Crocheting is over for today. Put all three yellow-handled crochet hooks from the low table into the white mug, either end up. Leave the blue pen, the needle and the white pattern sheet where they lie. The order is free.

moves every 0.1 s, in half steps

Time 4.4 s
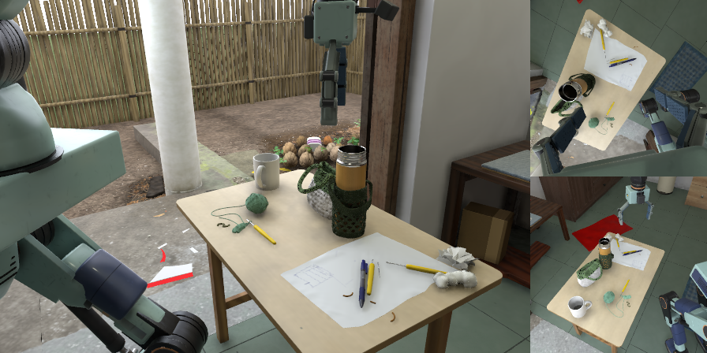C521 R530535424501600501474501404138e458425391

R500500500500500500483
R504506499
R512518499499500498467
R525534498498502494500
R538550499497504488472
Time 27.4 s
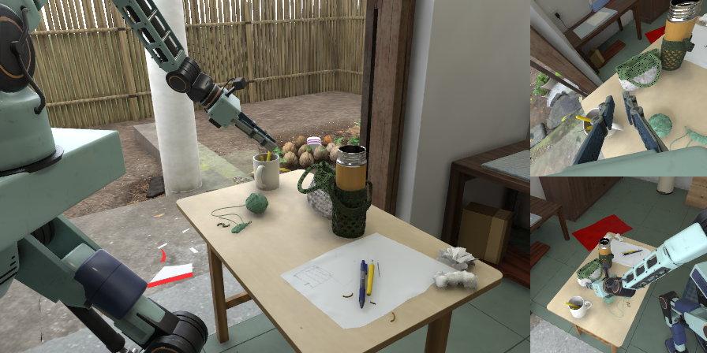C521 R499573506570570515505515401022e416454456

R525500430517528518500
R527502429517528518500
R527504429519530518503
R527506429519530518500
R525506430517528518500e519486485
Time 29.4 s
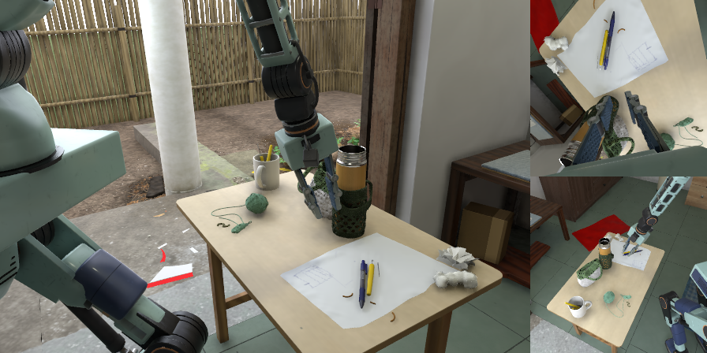C521 R528584431526594522407531478031e477441389

R528520433519528518500e542550344
R529522432519530518500
R531522431521530517500
R529522435521528517500
R528524433519528518500
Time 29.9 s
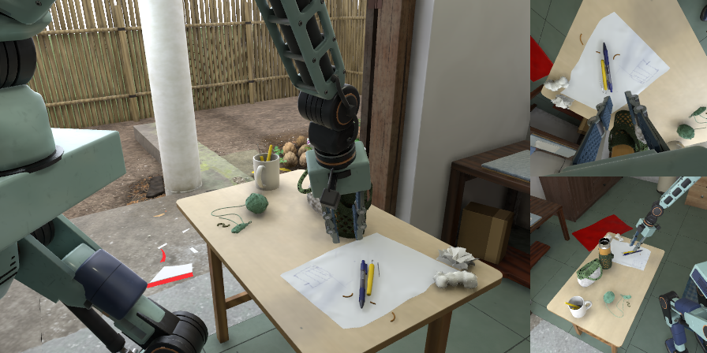C521 R536589413518592533402516509031e483457351

R525526440519526518500
R524530443518526517500
R522534449512520511500
R518536459507512507500e493558454
R513532472505506504500e497546471
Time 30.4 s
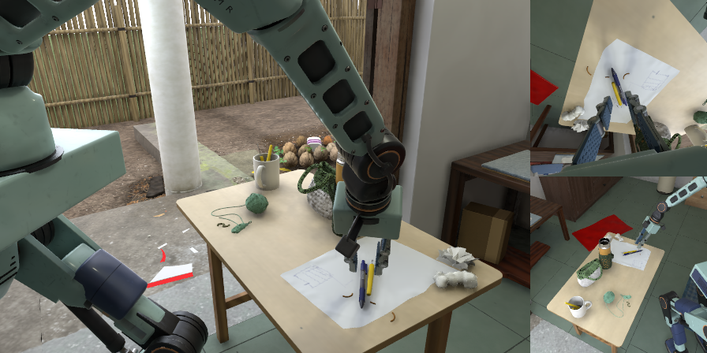C521 R542598399514589543404501529031e481475331

R506526484e501528487
R501516494e502508499
Re501500502
hold
hold
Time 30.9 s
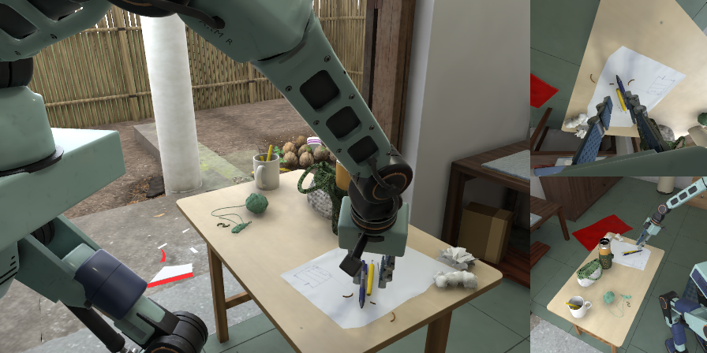C521 R543601397514589544405500530031e482479329

R512512492500500500489
R522524486500498500486
R520532487
R514532493
R507526496
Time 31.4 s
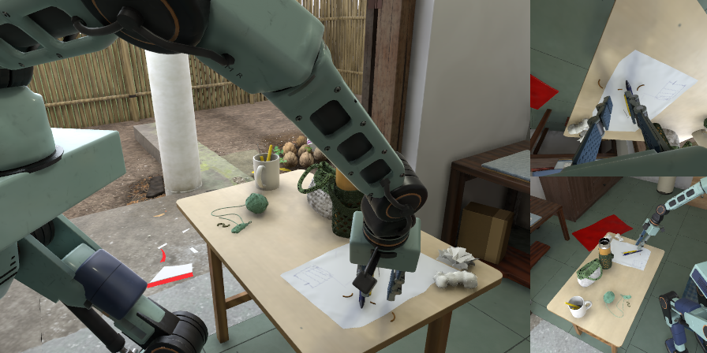C521 R547607394513589544404499529031e483486329

R502518499
R500512500
R500510500
R500506500
R500506500
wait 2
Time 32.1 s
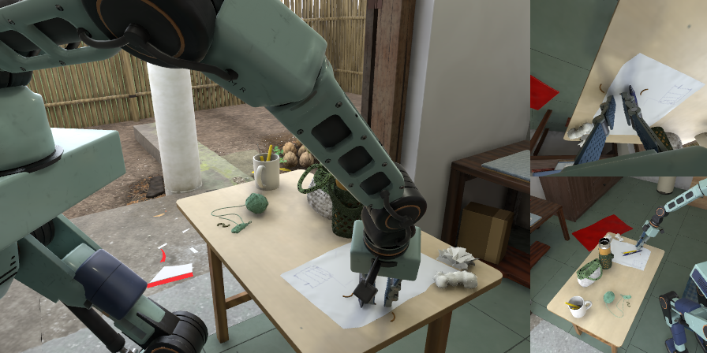C521 R547610394514589544404500529017e484488329

R500502500
R498498501
R492496503
R486496507e498496497
R485498510
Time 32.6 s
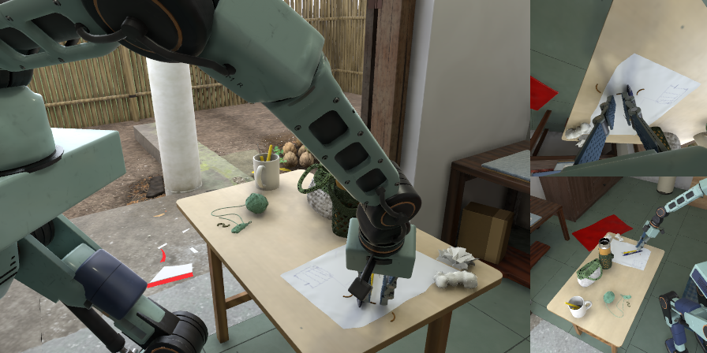C521 R545610395513589544404500529017e483487329

R486500512
R491500516
R499500520
R505500526
R507500529
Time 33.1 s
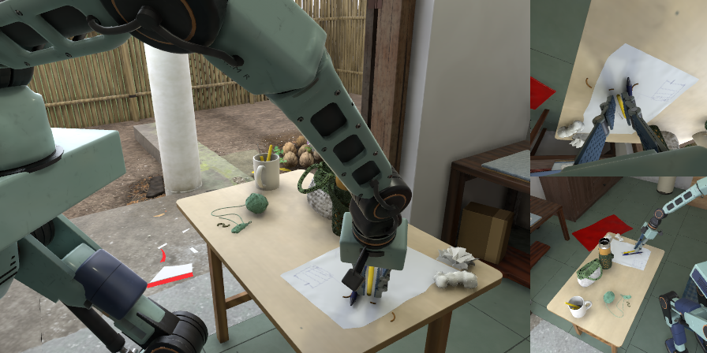C521 R544609400513589544404500530017e485485332

R508500526
R507502522
R504504514
R500508507
hold
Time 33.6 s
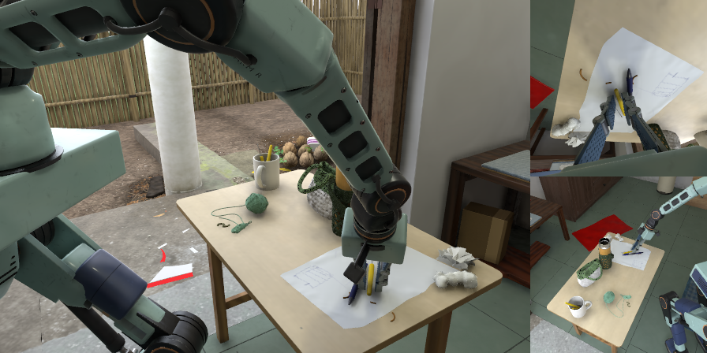C521 R546610404513589544404500530017e487486336

hold
R501502502500500500492
R499500503
hold
R500498500500500500497
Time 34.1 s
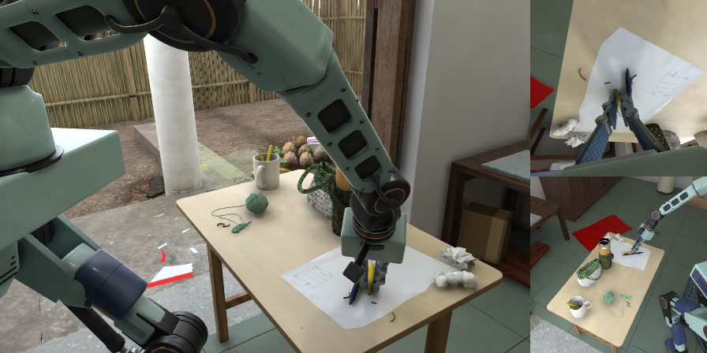C521 R546610405513589543404500530009e487486336

hold
hold
hold
hold
R497486502
R493470507
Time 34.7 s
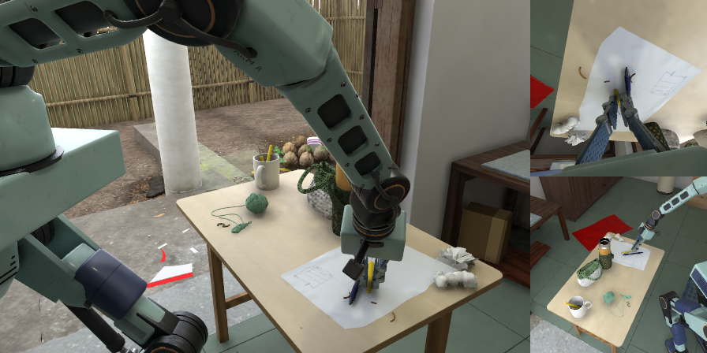C521 R545608405513589543404500530008e487484336

R481450518497498499500
R466438532493492497500e492428524
R455438547488484493500e495410554
R452444554482476491500e497402586
R451452559478474488500e493404608
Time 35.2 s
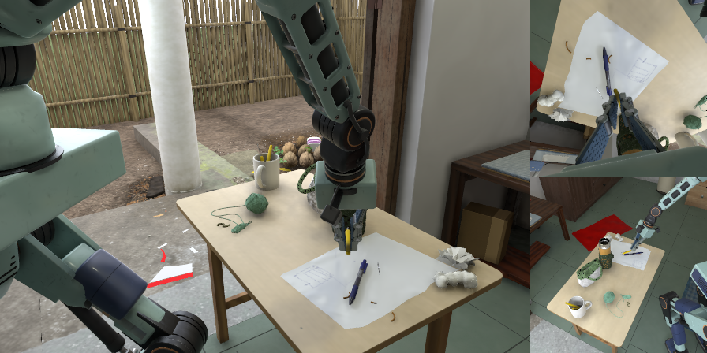C521 R535593416514592535402509516008e486464348

R450456562478472488500
R451460564478472488500
R454462567476474490500
R452462573475472488500
R455464573475472488500
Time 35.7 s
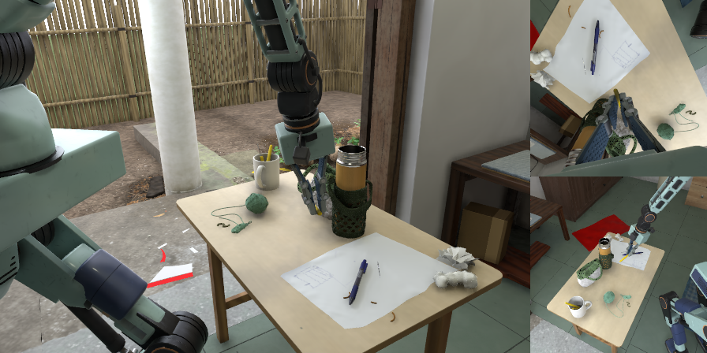C521 R522582435518597519403520487008e478442382

R457468572478474488500
R459468578478472488500e454474593
R460470577477472487500e456482582
R465470577477474487500
R465472581478474488500
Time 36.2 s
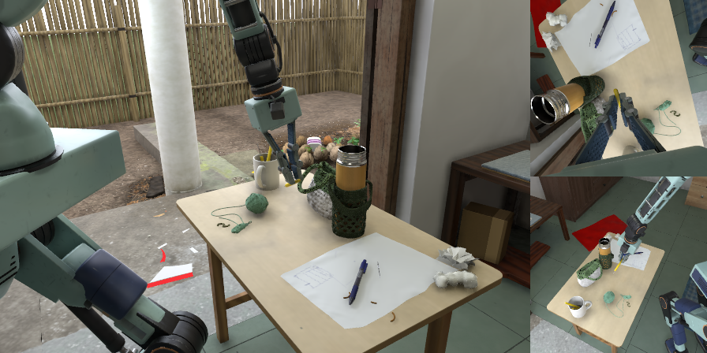C521 R511573456526596504413525459008e466436406

R469472583478472488500
R470474585477472487500
R472474584478474486500
R475476584479474487500
R477476588478472488500
